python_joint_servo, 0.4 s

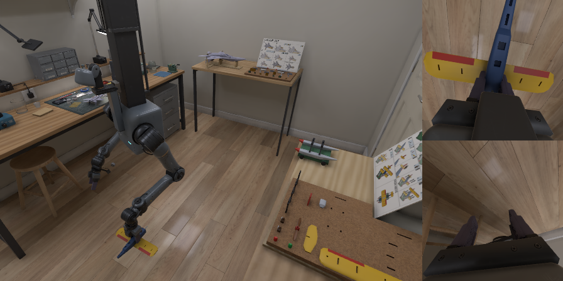R joints -37 33 -4 110 -13 -45 46, 292 -352 265, 42 -4 -91, 12 99 1, 70. L joints -29 -5 7 112 7 -82 5, 251 280 264, 0 0 -100, 34 -94 0, 32. Torso joints 21. Base. Camera 489 1217 1534, -55 -63 -55, -75 66 1
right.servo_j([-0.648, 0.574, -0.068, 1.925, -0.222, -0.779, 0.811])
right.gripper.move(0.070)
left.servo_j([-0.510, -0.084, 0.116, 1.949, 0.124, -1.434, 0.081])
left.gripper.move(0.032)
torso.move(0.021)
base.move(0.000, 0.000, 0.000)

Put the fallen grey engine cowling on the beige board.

right.servo_j([-0.653, 0.574, -0.070, 1.927, -0.214, -0.779, 0.807])
left.servo_j([-0.515, -0.088, 0.119, 1.953, 0.122, -1.432, 0.079])
left.gripper.move(0.022)
base.move(0.018, -0.081, -0.239)
